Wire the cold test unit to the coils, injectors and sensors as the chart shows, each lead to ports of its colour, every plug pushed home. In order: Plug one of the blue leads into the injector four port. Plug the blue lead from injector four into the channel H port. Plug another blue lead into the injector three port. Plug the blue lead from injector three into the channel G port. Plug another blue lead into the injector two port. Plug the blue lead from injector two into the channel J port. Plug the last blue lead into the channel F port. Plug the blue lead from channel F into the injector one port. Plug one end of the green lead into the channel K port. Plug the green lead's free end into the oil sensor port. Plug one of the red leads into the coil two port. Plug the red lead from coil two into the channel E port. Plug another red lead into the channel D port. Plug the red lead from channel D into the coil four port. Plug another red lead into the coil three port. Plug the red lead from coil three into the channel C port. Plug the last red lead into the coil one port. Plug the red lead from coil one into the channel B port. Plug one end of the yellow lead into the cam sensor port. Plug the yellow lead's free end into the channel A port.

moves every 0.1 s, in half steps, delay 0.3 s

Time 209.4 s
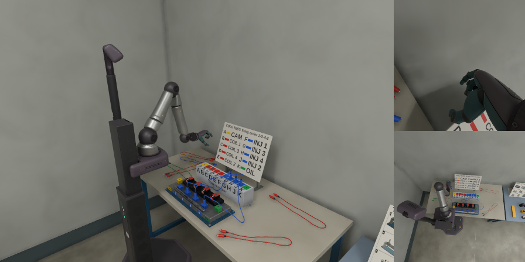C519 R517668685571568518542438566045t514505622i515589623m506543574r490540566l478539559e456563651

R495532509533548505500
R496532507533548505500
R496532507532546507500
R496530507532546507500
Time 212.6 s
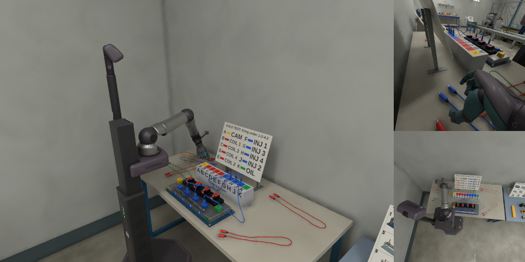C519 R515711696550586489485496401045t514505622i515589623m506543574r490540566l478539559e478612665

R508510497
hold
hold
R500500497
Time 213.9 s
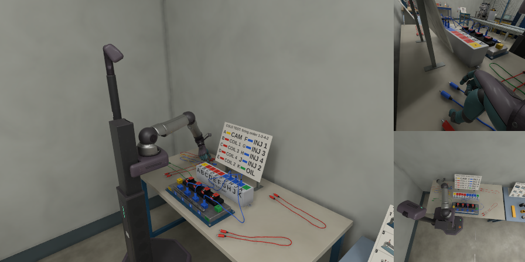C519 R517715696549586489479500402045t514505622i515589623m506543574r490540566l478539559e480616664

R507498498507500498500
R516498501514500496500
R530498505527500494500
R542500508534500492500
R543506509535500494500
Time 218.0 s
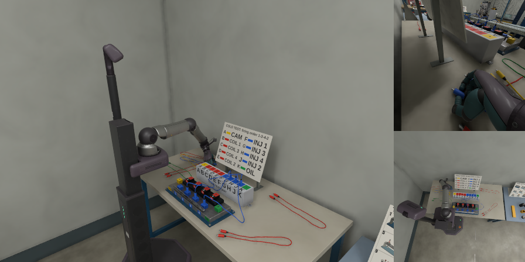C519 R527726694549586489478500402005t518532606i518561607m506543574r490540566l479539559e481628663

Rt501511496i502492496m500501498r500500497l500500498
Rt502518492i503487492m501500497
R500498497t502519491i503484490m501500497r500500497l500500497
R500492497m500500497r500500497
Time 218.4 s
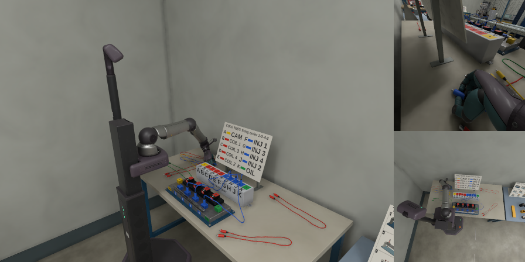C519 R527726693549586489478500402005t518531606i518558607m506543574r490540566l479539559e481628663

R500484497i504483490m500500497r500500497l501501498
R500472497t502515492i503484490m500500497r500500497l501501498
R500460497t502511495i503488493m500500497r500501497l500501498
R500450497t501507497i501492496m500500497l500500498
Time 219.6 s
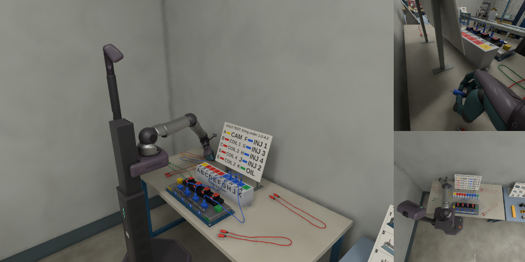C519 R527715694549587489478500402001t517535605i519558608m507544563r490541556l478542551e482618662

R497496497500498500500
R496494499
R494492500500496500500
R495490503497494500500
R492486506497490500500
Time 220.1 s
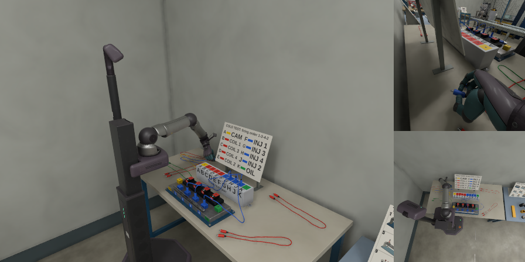C519 R527715694549587489479500402002t517535605i519558608m507545563r490543556l478542551e482618662

R489482506497488500500
R488478508497484500500
R485476511494482500500
R482474511494480500500
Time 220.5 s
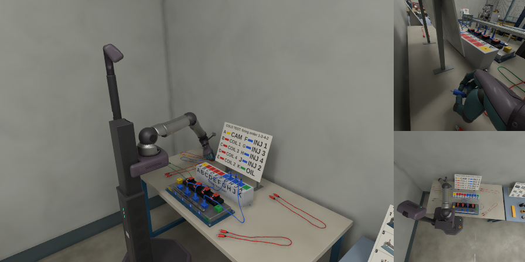C519 R526713695549586490483499401002t517535605i519558608m507545563r490543556l478542551e482616662

R481470515494478500500
R478466515493476499500
R477464517492474500500
R476458518490472499500
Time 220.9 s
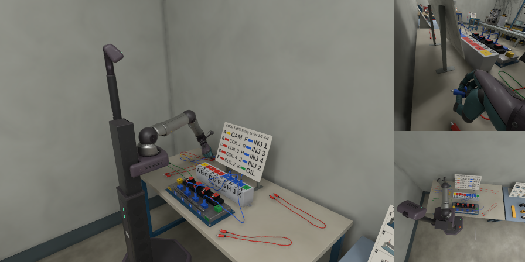C519 R524709697550586493494496400002t517535605i519558608m507545563r490543556l478542551e480612663

R473456521490468499500
R472452523490466499500
R469450523490464499500
R467448525489462498500
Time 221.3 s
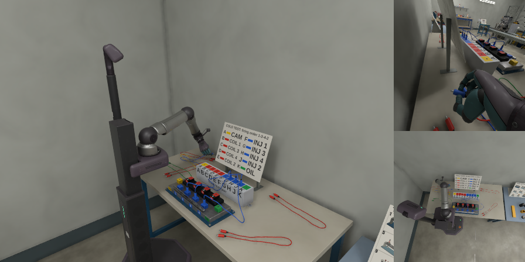C519 R520703701551586497509491401002t517535605i519558608m507545563r490543556l478542551e477606664

R465446528489460498500
R466446529488460495500
R465446528488460495500e463448505
R465446528488460495500
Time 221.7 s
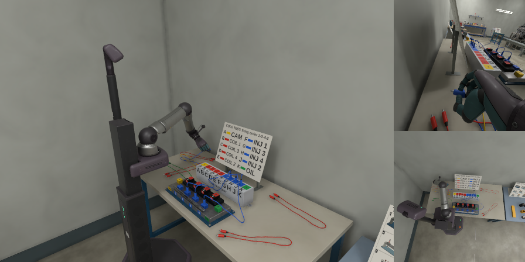C519 R516696705552586502527486405002t517535605i519558608m507545563r490543556l478542551e474600665

R465444528488460495500
R465444528490460494500
R465444528490460494500
R465444528490458494500
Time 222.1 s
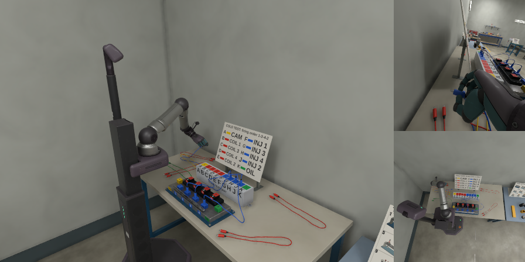C519 R509687710553585508549478416002t517535605i519558608m507545563r490543556l478542551e468589665

R465444528490458494500
R465444528491460492500
R465444528491460492500
R465444528491460489500t503508496
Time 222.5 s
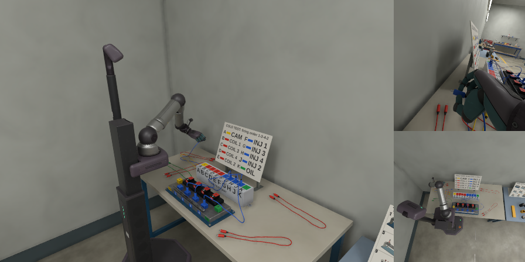C519 R505679715553583515564472428002t517535605i519558608m507545563r490543556l478542551e464583664

R468444527492460491500
R465444528492460491500
R465444528492460491500
R465444528494460489500
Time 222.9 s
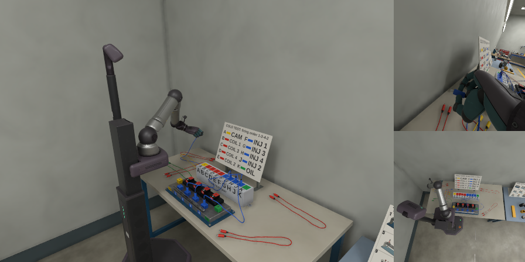C519 R499669721553582523578464448002t518535605i519558608m507545563r490543556l478542551e458574661

R466444526492460488500
R469442526494460489500
R470440524495460488500
R473438524497460489500
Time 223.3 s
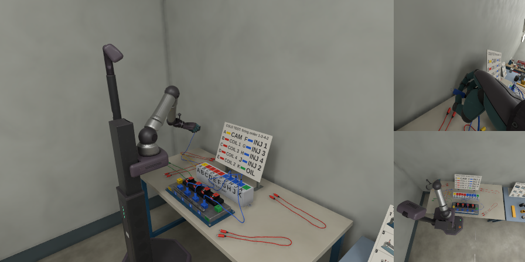C519 R493661726551580531585458468002t519535605i519558608m507545563r490543556l478542551e454567658

R474438523498460487500
R479434524498460487500
R481432521501460487500
R484430521501460487500
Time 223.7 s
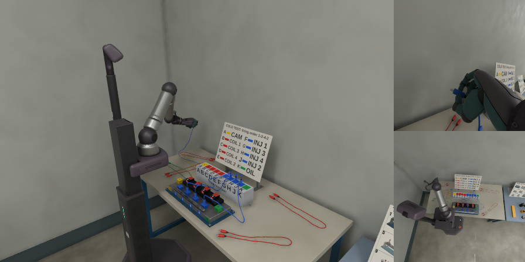C519 R489652730549578539587453486002t519535605i519558608m507545563r490543556l478542551e451562654

R485428516504460487500
R487426515504460487500
R491424513504460487500
R492424512506460487500
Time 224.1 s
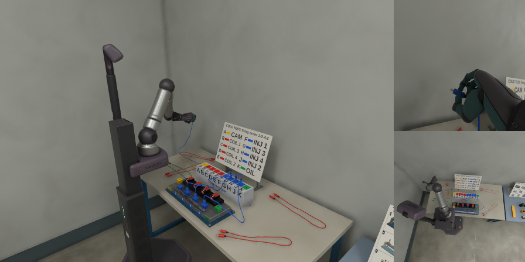C519 R486640735544574551584446507002t519535605i519558608m507545563r490543556l478542551e448554644

R495422509508460488500
R496420507508460488500t501509496
R496416504511460488500t501511495i501490494
R499414501511460488500t501510496i501490495l500500499
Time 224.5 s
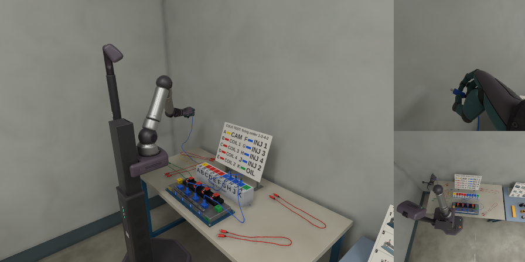C519 R484628738537570562576439523002t519535605i519558608m507545563r490543556l478542551e446548635

R499414499511460488500t501507497i501492496
R500414494512462489500
R498412493512462489500t501509495i502490494
R498412490512462489500t500508496i501491495
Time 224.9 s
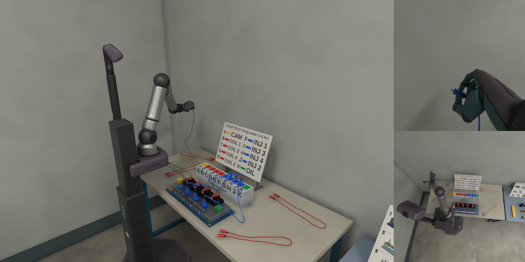C519 R483616740528565571567434534002t518535605i519558608m507545563r490543556l478542551e444545627

R497414489512462489500t501510495i502489494
R496414486511462488500t501508496i501491495
R495416485511462488500t501510495i501489494e510498450
R493414483511462488500t501512494i501488492e513500453
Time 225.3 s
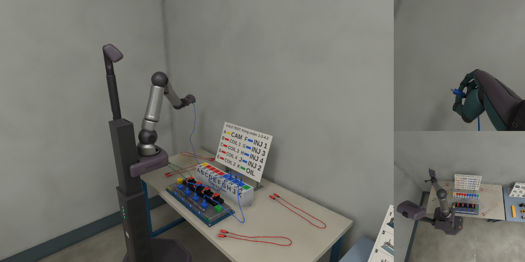C519 R483600740514558580553427543002t518535605i519558608m507545563r490543556l478542550e442542616

R490416481509462490500t501514493i503486492
R489416479509464490500t502516491i504485490
R488422481509466490500t502517490i503483489
R489444485507474493500
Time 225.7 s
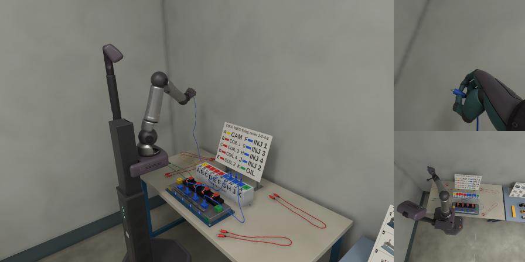C519 R481587738500552585538421548001t518535605i519558608m507545563r490543556l478542550e443541609

Rt502515491i503485490
Rt502511494i502489493m500500499
Rt501507497i501492496
hold
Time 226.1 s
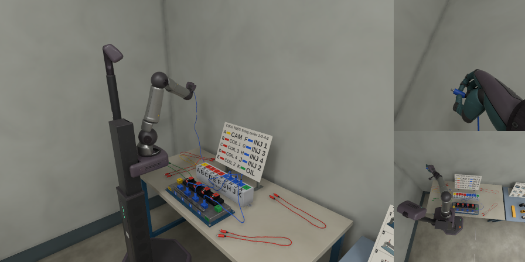C519 R479577736490550586527418550001t518535605i519558608m507545563r490543556l478542550e444541605

hold
R495472490504490496500
R492446485507478493500
R490426481508470488500
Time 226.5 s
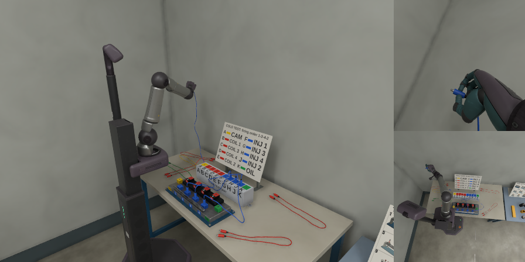C519 R479576736489549586527418550002t518535605i519558608m507545562r490543556l478542550e444541605

R487422478509466487500
R486420480509466487500
R486420480509466487500
R485420481509466487500
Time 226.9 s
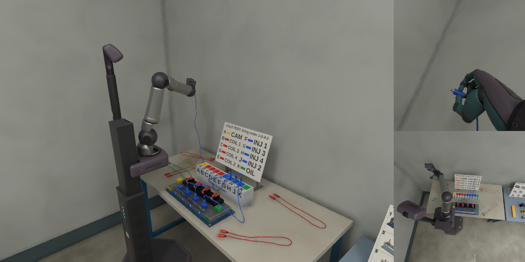C519 R478567734480547586515415550002t518535605i519558608m507545562r490543556l478542550e445541603

R485424481508468488500
R486426482509470490500
R488430484509472490500
R489436485509472490500
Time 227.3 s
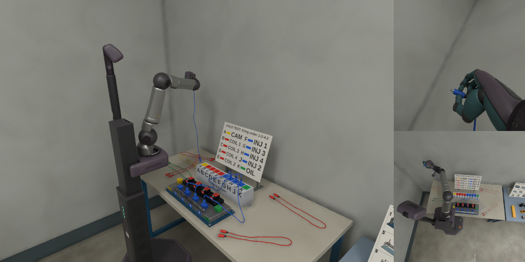C519 R475556732469545584502412548002t518535605i519558608m507545562r490543556l478542550e447542603

R489440488508474491500
R489446488507478493500
R491450489507480493500
R490454491507482493500
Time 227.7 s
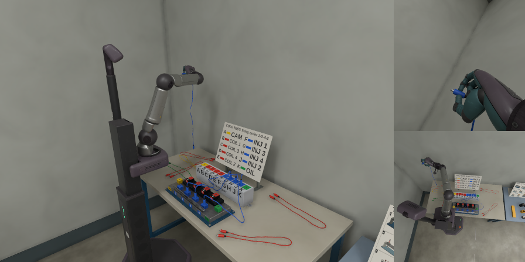C519 R473545730459543580489410543002t518535605i519558608m507545562r490543556l478542550e451544604

R491460492507484495500e529514513
R493464493505486497500
R493470493505488497500
R494474492503490497500
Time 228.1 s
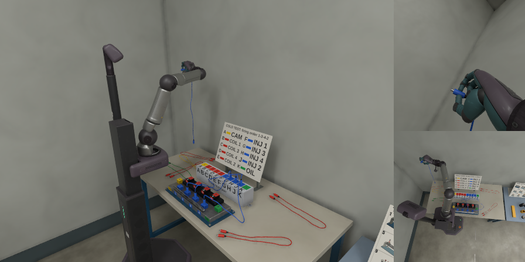C519 R471536728451542576480409537002t518535605i519558608m507545562r490543556l478542550e457546607

R495478493503492497500
R497482495503494497500
R496488496
R497492497503496500500
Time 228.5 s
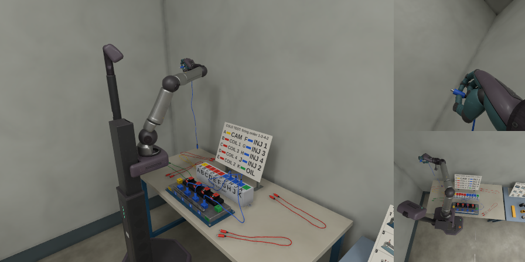C519 R470532728447542574477409534002t518535605i519558608m507545562r490543556l478542550e459547609

hold
R498496496
R498496496500500500500
hold
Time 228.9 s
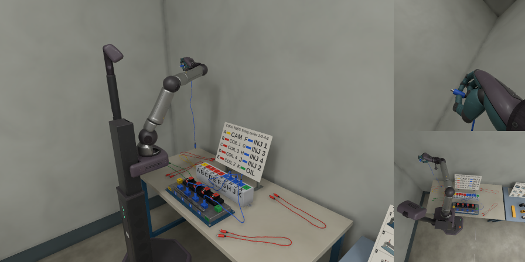C519 R470531728446541573475409533002t518535605i519558608m507545562r490543556l478542550e460548610

hold
hold
hold
hold
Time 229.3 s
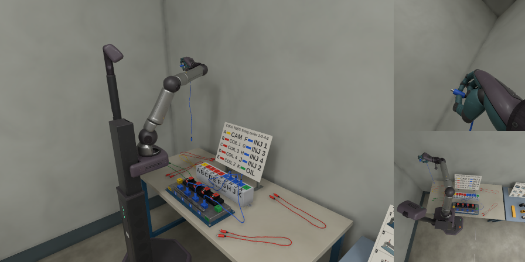C519 R470531728446541573476409533002t518535605i519558608m507545562r490543556l478542550e460548610

hold
hold
hold
hold
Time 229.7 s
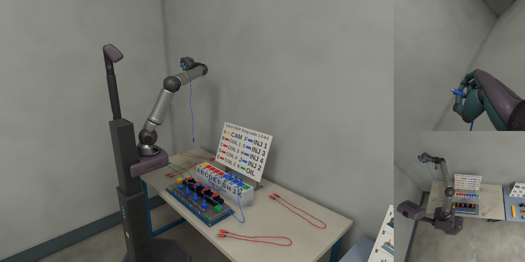C519 R470531728446541573476409533002t518535605i519558608m507545562r490543556l478542550e460548610

hold
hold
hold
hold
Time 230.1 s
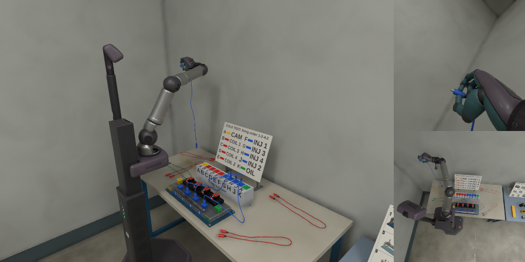C519 R470531728446541573476409533002t518535605i519558608m507545562r490543556l478542550e460548610

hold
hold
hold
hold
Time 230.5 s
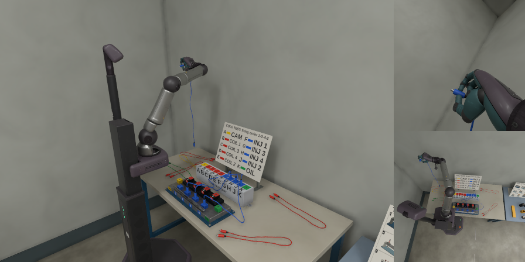C519 R470531728446541573476409533002t518535605i519558608m507545562r490543556l478542550e460548610

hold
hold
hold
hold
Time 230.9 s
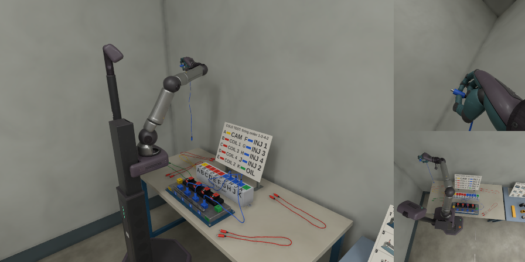C519 R470531728446541573476409533002t518535605i519558608m507545562r490543556l478542550e460548610

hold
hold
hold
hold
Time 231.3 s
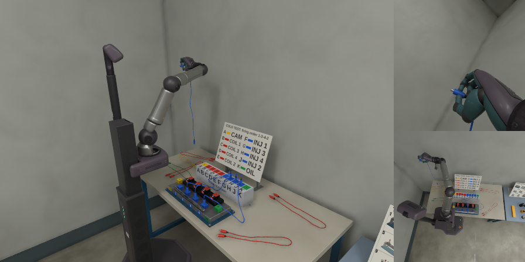C519 R470531728446541573476409533002t518535605i519558608m507545562r490543556l478542550e460548610

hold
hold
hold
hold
